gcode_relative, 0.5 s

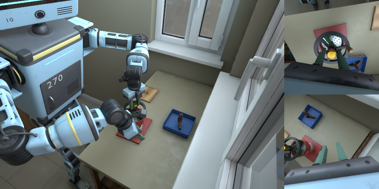R 580 -63 237, 33 40 -85, 73 -69 -4, 30. L 443 127 193, 1 0 -100, 36 93 0, 36. Base. Camera 808 -501 877, -35 68 -64, 88 47 2

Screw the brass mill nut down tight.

T2 G91 G1 X0.3 Y0.1 Z1.7 A-0.1 B0.7 C60.1 S36.1
